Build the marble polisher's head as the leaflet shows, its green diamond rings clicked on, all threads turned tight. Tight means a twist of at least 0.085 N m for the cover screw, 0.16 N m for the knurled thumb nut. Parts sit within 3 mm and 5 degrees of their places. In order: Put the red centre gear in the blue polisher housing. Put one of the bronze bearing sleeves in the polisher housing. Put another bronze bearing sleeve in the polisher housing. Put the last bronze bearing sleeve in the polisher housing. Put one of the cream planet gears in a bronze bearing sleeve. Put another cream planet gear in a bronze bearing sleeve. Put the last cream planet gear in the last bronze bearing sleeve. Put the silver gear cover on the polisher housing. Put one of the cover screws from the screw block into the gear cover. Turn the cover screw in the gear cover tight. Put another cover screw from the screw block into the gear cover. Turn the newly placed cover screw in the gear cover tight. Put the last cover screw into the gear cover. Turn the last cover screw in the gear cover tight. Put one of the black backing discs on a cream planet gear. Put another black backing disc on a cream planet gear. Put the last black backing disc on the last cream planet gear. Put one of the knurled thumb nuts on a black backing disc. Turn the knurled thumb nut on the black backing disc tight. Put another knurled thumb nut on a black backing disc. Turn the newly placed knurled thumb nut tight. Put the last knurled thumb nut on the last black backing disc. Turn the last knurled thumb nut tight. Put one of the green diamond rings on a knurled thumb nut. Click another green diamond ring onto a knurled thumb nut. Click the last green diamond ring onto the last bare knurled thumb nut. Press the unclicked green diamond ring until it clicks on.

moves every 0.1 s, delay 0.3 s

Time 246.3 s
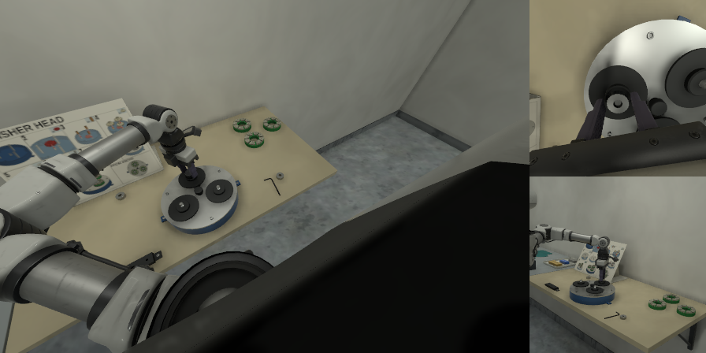C552 R429627354500600500594500465040e403561267

R500500500500445500500
R500500500500445500500
R500500500500444500500
R500500500500444500500
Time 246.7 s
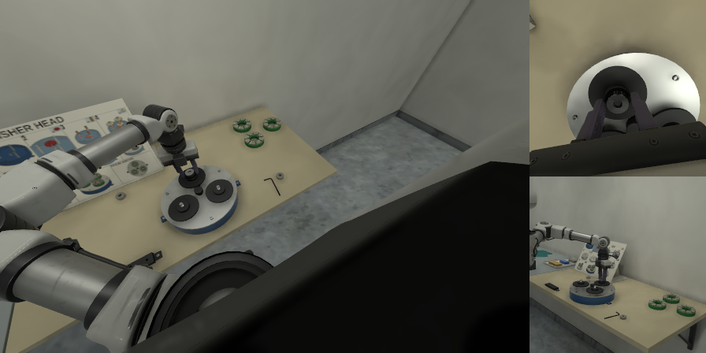C552 R429627354500600500589500545040e404557268

R500500500500444500500
R500500499500448500460
R500500500500467500500
R500500500
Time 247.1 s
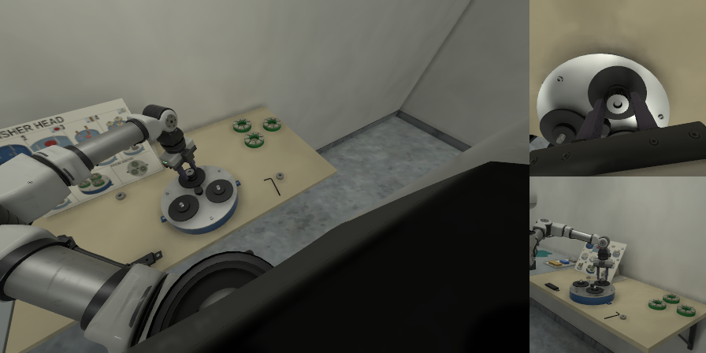C552 R429627354500600500528500596040e405553268

R500500500500498500500
hold
hold
R500500500500504500500
